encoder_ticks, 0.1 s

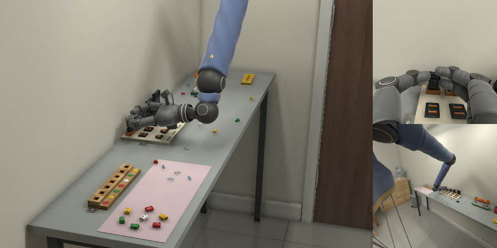R joints 72 42 -131 77 -8 -81 -122, 899 -608 69, 67 -71 -20, -72 -69 6, 13, tips 0 -21 161, 15 9 157, -15 20 162. Torso joints 881. Base. Camera 1591 1065 722, -44 -83 -35, -88 47 1
2866,2523,561,2921,1958,1131,657,13,0,-21,161,15,9,157,-15,20,162,881,0,0,2048

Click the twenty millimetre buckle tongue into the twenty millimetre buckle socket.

2862,2520,561,2915,1960,1133,660,12,0,-22,161,15,9,157,-15,21,162,881,0,0,2048
